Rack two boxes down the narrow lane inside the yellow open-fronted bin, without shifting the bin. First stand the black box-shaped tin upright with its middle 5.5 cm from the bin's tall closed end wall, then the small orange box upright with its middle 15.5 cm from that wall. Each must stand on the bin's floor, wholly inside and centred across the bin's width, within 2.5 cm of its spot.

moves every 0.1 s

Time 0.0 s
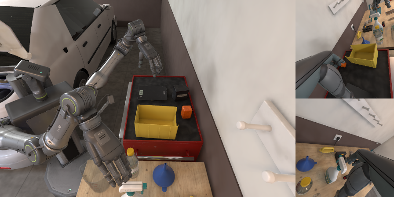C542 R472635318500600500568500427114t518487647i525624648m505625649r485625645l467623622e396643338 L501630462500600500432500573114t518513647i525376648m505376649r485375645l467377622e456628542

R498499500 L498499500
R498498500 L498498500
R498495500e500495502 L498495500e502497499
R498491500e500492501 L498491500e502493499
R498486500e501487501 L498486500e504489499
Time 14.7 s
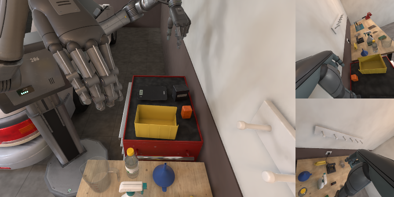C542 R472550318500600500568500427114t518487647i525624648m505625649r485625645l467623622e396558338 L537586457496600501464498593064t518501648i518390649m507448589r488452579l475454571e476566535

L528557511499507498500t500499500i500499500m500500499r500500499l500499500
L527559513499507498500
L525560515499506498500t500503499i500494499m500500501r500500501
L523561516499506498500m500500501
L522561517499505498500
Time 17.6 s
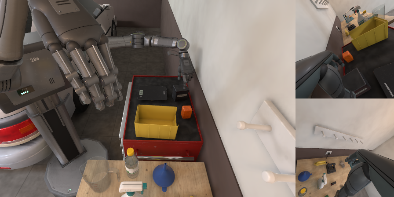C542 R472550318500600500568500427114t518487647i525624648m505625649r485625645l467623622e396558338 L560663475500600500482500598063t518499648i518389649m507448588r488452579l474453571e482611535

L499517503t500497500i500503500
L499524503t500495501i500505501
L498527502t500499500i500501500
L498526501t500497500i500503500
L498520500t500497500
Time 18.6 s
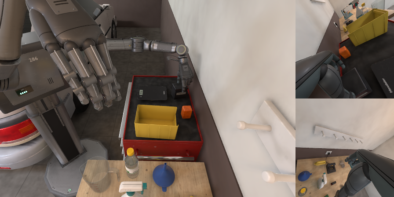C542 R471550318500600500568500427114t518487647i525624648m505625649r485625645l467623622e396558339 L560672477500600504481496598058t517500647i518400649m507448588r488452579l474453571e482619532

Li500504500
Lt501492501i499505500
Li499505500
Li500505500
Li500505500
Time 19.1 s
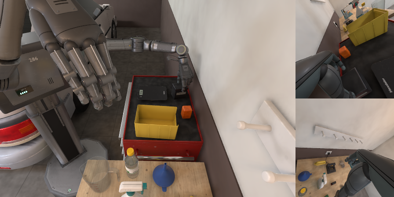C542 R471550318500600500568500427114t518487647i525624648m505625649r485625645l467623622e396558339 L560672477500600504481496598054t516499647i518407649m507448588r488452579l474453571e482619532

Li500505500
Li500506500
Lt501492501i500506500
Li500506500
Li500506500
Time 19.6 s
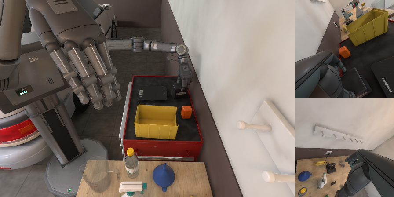C542 R471550318500600500568500427114t518487647i525624648m505625649r485625645l467623622e396558339 L560672477500600504481496598050t516499647i518416650m507448588r488452579l474453571e482619532

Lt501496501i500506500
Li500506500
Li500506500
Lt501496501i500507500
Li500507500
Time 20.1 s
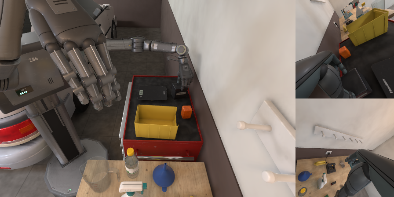C542 R471550318500600500568500427114t518487647i525624648m505625649r485625645l467623622e396558339 L561672476500600504481496598047t516501647i518425650m507448588r488452579l474453571e482619532

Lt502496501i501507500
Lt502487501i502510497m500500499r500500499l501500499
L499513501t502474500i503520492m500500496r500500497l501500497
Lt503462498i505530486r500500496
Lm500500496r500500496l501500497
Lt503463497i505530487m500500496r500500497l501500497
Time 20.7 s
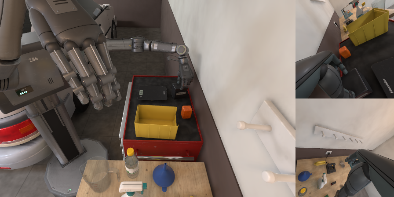C542 R471550318500600500568500427114t518487647i525624648m505625649r485625645l467623622e396558339 L561672476500600505480495598042t517498648i521428649m507448584r488452575l475453568e482619532

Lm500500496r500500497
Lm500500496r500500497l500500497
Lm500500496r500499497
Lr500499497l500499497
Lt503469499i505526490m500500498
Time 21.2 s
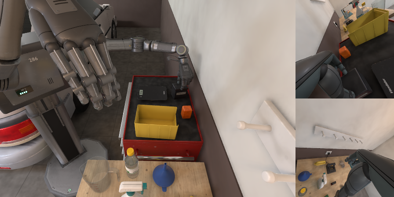C542 R471550318500600500568500427114t518487647i525624648m505625649r485625645l467623622e396558339 L561672476500600505480496598042t516498648i518428649m508448578r489452570l475452563e482619532

R500500501 L499511501t501487501i502511497m500500501r500501500l501500500
L499509501t499500500i499500500r500501502l500501502
L498506501t499501500i498500500
L498502502i499499500
L498497502t500501500
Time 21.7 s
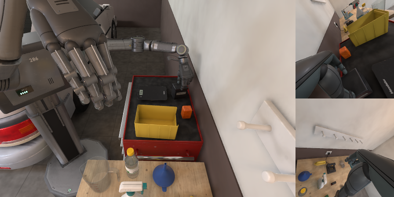C542 R472550318500600500568500427114t518487647i525624648m505625649r485625645l467623622e396558339 L561672476500600503481497598044t516499647i519426650m508448579r489453571l474453564e482618532

L498492502t500503500i500498499
L498488502t500506500i499493499m500500502r500500501l500500501
L497484504t500509500i499486500m500502504r500500502l500500502
L496483506t501508500i499481500m500502505r500500502
L495484510499501499500t501507500i500480500m500501504r500500502l500500502
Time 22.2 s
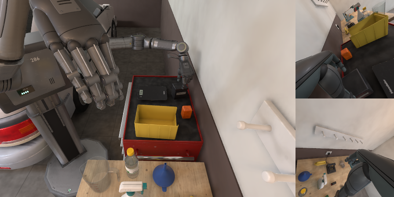C542 R472550318500600500568500427114t518487647i525624648m505625649r485625645l467623622e396558338 L561667477500600500481500598060t517508648i518412649m508450583r489453573l474453566e481614535

L496488512t501505499i500479500m500499505r500500502l500500502
L496493512500501500500i500483500r500500503
L497497510l501500502
L497500507r499500502l501500502
Lr499499502l500500502
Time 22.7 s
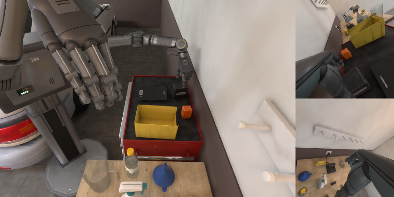C542 R472550318500600500568500427114t518487647i525624648m505625649r485625645l467623622e396558338 L560665482500600500482500598077t518513647i517388649m508449588r489453577l475453569e480610537

Ll500500502
Lt500499501
hold
Lt500498501
Lt500497501
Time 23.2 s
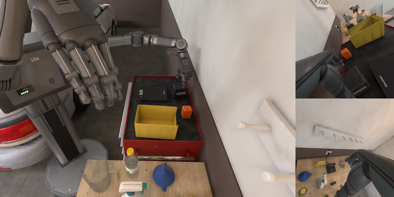C542 R472550318500600500568500427114t518487647i525624648m505625649r485625645l467623622e396558338 L560665482500600500482500598075t518511647i517388649m508449588r488452578l474453571e480610537

Lm500500501
Lt500497501
Lt500497500
Lt500497500
Lt500498500
Lt500498500
L498500501i500501500
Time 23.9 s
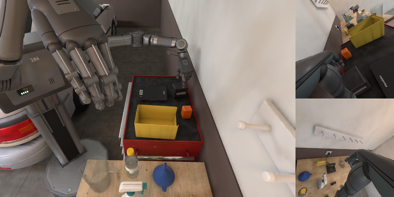C542 R472550318500600500568500427114t518487647i525624648m505625649r485625645l467623622e396558338 L560665482500600500482500598070t518506648i517388649m508449589r488452578l474453571e480610537

L498504501t500496500
L498510501t500496500
L497518501500499500500t500496500
L498522501t500499500i500502500
L498522500t500493501i501509501m500500498r500500498l501500498
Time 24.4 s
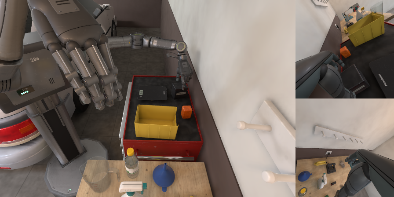C542 R472550318500600500568500427114t518487647i525624648m505625649r485625645l467623622e396558338 L560671482500600500481500598064t518501648i518390649m508449589r488452578l474453571e480614537

L498517500t500501500i501500500m500499500r500500501l501500500
L497510500t500495500i500503500m500500499r500500499l500500499
Lt500502499i500495499m500500501r500500501l500500501
hold
Lt500501500i500501500
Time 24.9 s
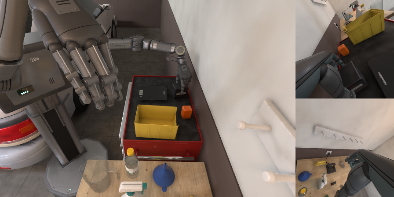C542 R472550318500600500568500427114t518487647i525624648m505625649r485625645l467623622e396558338 L560676482500600500481500598061t518499648i518391649m508448588r488452578l475453571e480617536

L498498500t500496500i500506500
Lt500495500
Lt500496500i500505500
Lt500496500i500505500
Lt500496500i500505500
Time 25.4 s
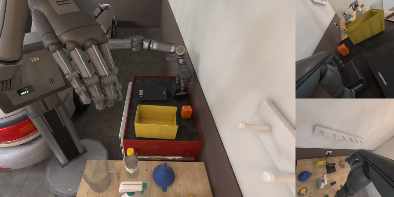C542 R472550318500600500568500427114t518487647i525624648m505625649r485625645l467623622e396558338 L560676482500600500481500598052t518494648i518399649m508448588r488452578l475453571e480618536

Lt500496500i500505500
Lt500496500i500505500
Lt500496500i500505500
Lt500496500i499500500
Lt499500500i500499500
Lt500488499i501512499m500500498r500500499l500500499
Lt501477497i502525496m500500496r500500496l500500497
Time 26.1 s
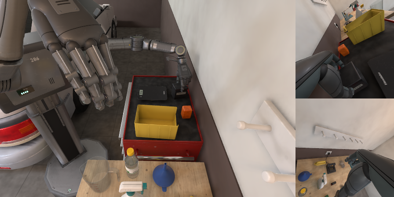C542 R472550318500600500568500427114t518487647i525624648m505625649r485625645l467623622e396558338 L560676482500600500481500598044t518487648i518403649m508448588r488452578l474453571e480618536

Lt502469495i503533494l501500497
Lm500500496r500500496l501499497
Lt502468494i503533493m500500496r500500497l501499497
Lm500500496r500500497l501499497
Lm500500496r500499497l500499497
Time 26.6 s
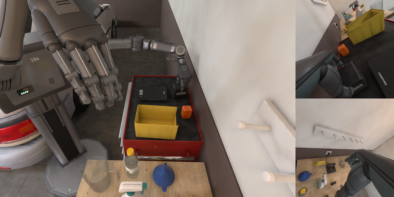C542 R472550318500600500568500427114t518487647i525624648m505625649r485625645l467623622e396558338 L560676482500600500481500598042t518486648i517405649m508448581r488452572l475452565e480618536

Li504533493m500500496r500499497l500500497
hold
L498496501m500499497r500499497l500499497
L498489501
L496478499
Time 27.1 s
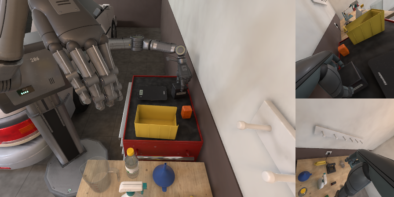C542 R472550318500600500568500427114t518487647i525624648m505625649r485625645l467623622e396558338 L560676482500600500481500598042t518486648i518405649m508447576r488451568l474451561e480617536

L492463492500501499500m500499498r499498499
L484452484500502499500
L476447473500504499500
L469450465500506500500
L465457459500507500500
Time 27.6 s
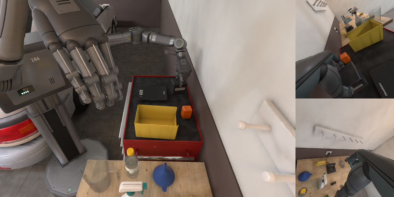C542 R472550318500600500568500427114t518487647i525624648m505625649r485625645l467623622e396558338 L554659474501600501485500599043t518486648i518405649m508446574r488449567l474450561e479604540

L464464457499508500500
L463468455499508500500
L462471455499507500500
L461472454499507500500
L460474453499506500500
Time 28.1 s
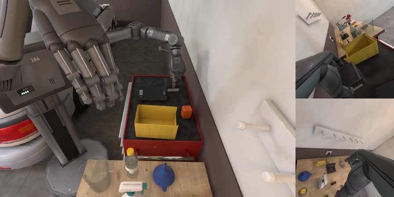C542 R472550318500600500568500427114t518487647i525624648m505625649r485625645l467623622e396558338 L539647455501600501496499600043t518486648i518405649m508446574r488449567l474450561e480597539

L460476452499506500500
L460478451499505500500
L460480451499505500500
L460482451499505500500
L460484451500504501500
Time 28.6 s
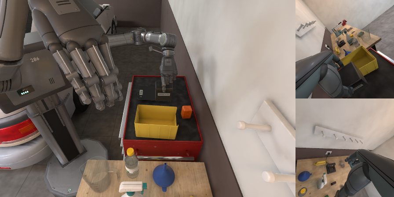C542 R472550318500600500568500427114t518487647i525624648m505625649r485625645l467623622e396558338 L523639434501600500504500600043t518486648i518405649m508446574r488449567l474450561e486606530

L459485451500503501500
L459487450500503500500
L460490451
L463495455499502500500
L469500463
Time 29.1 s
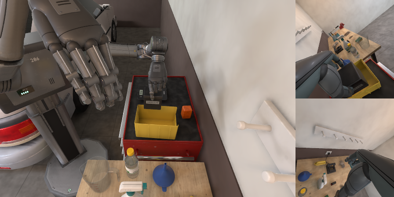C542 R472550318500600500568500427114t518487647i525624648m505625649r485625645l467623622e396558338 L506636413501600500508500600043t518486648i518405649m508446574r488449567l474450561e494624508

L477505474
L485507485
L492504494
hold
hold
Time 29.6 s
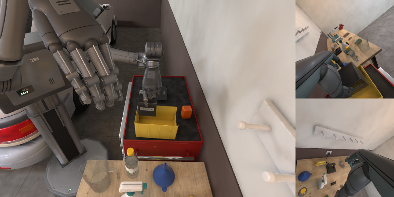C542 R472550318500600500568500427114t518487647i525624648m505625649r485625645l467623622e396558338 L500639405500600500509500600043t518486648i518405649m508446574r488449567l474450561e494633499

hold
Lt503467494r500499499
hold
L498496500
L498502501
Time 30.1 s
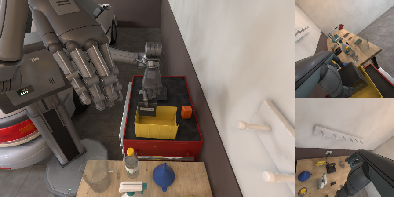C542 R472550318500600500568500427114t518487647i525624648m505625649r485625645l467623622e396558338 L500639405500600500509500600043t518486648i518405649m508446574r488449567l474450561e494633499

L498510502500501500500
L498522502
L498531501
L498538500
L498541500500500499500
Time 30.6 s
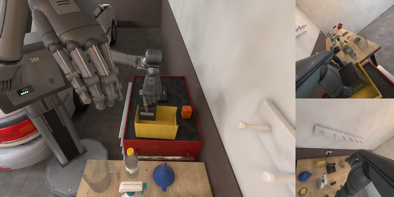C542 R472550318500600500568500427114t518487647i525624648m505625649r485625645l467623622e396558338 L501650406500600500510500600043t518486648i518405649m508446574r488449567l474450561e490641500

L498540500
L498538500
L498532500
L498527500
L498520500
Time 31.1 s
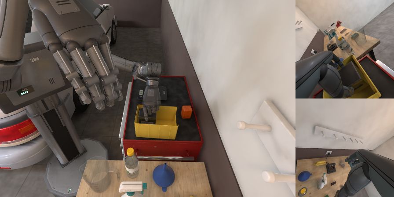C542 R472550318500600500568500427114t518487647i525624648m505625649r485625645l467623622e396558338 L501668406500600500510500600043t518486648i518405649m508446574r488449567l474450561e483653501

L498515500
L498510501
L498507501t503469495i503531494
L498505500t501485498i501515498
L497502500t499500500i499500500
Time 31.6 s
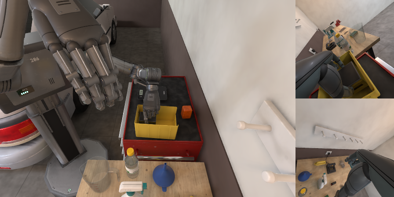C542 R472550318500600500568500427114t518487647i525624648m505625649r485625645l467623622e396558338 L501675406500600500510500600043t519486648i518404649m508446574r488449567l474450561e480658501

Lt499501500i500499500
hold
Lt501500500i501500500
Lt500501500i500499500
Lt500505500i500495500m500500501r500501501l500500501
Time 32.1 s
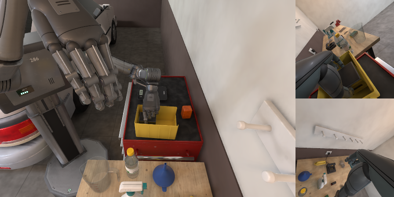C542 R472550318500600500568500427114t518487647i525624648m505625649r485625645l467623622e396558338 L500675406500600500510500600047t518489648i518402649m508446574r488449567l474450561e480658501

Lt500506500i500493500m500501506r500503504l500502504
Lt500503500i500495500m500503509r500502508
L499499500i500499500m500502509r500500506l501502506
Lt500499500m500500507r500500503l501500504
Lt500499500m500499505r500500502l500500504
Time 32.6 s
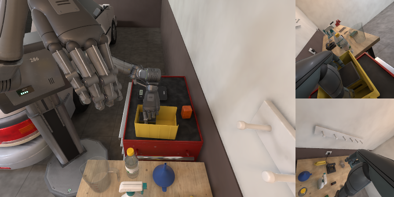C542 R472550318500600500568500427114t518487647i525624648m505625649r485625645l467623622e396558338 L500675406500600500510500600053t518493648i518396649m508449585r488451574l474453567e479658501

Lt500499500r500500502l500500502
Lr500500502l500500502
Lr500500502
Ll501500501
L498492500r500501502
L498483500m500500501l501501501
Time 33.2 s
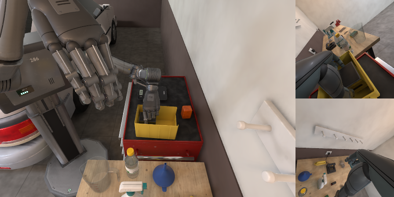C542 R472550318500600500568500427114t518487647i525624648m505625649r485625645l467623622e396558338 L500674406500600500510500600052t518492648i518396649m508448588r488452578l475453570e480658501

L498472500
L498465500
L506462504
L519462509500499500500
L535468515500498499500
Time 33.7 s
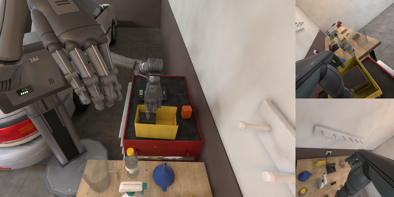C542 R472550318500600500568500427114t518487647i525624648m505625649r485625645l467623622e396558338 L504660407501600500509500600052t518492648i518396649m508448589r488452578l475454571e486647502

L547476520500497497500t500493500i500506500m500500499r500500499l500500499
L553486523500497496500t500498500i500502500m499500500r500500501l501500500
L556492524500496495500t500496500i500504500r500500501l501500500
L556496523500496495500t500501500i500499500l500500501
L556498523500496495500
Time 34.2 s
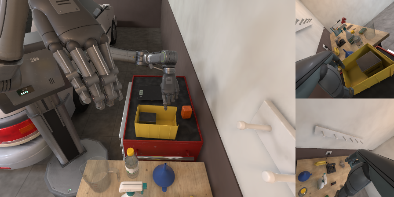C542 R472550318500600500568500427114t518487647i525624648m505625649r485625645l467623622e396558338 L528655417506600500504500600047t518488648i518400649m507448589r488452579l475454571e490634508

L556501523500496494500m501500500
L556505524500495494500
L555510524500495494500r500500499
L554514523500496494500
L548519520501496495500
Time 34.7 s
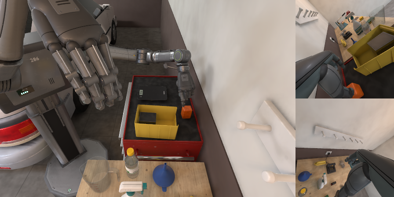C542 R472550318500600500568500427114t518487647i525624648m505625649r485625645l467623622e396558338 L554658427513599500498501600048t518489648i518399649m508448589r488452578l475454571e492631508

L540523516501496495500
L527525511501497496500
L514523507500498496500
L505516503
hold
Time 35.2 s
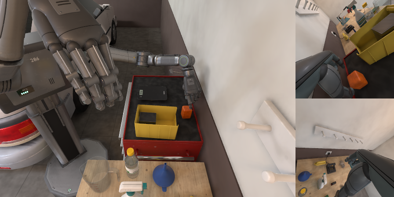C542 R472550318500600500568500427114t518487647i525624648m505625649r485625645l467623622e396558338 L564668431517599501494500600048t518489648i518399649m508448589r488452578l475454571e491634505

hold
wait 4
L498499500
hold
hold
hold
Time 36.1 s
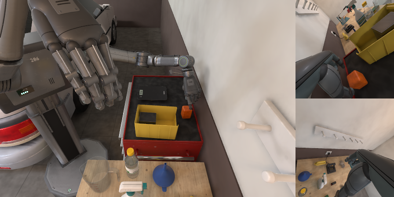C542 R472550318500600500568500427114t518487647i525624648m505625649r485625645l467623622e396558338 L564668431517598501494500600048t518489648i518399649m508448589r488452578l475454571e491635505

L498507500
L498515500
L497524500
L498526500
L498524500
